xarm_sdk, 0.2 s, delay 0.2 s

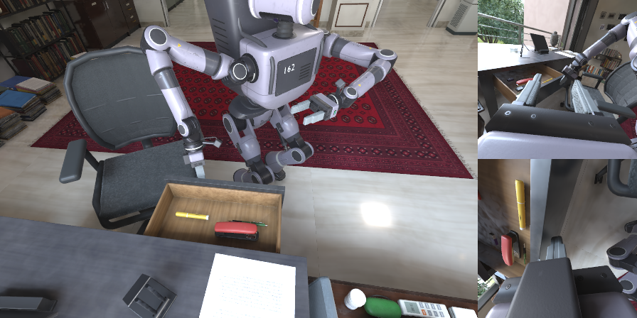R 223 -543 63, 37 -13 -92, -86 31 -39, 0. L 352 -188 268, -16 -99 -2, -99 16 3, 61. Camera 767 -731 735, -58 39 -72, 59 81 -4
right.set_servo_cartesian([223.1, -543.5, 63.0, -156.8, 0.1, -109.8])
right.set_gripper_position(0)
left.set_servo_cartesian([352.3, -188.3, 267.9, 122.6, -88.2, -42.0])
left.set_gripper_position(549)

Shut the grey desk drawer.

right.set_servo_cartesian([291.1, -608.6, 64.0, -156.7, 0.1, -109.8])
left.set_servo_cartesian([352.5, -188.4, 267.7, 122.3, -88.3, -41.7])
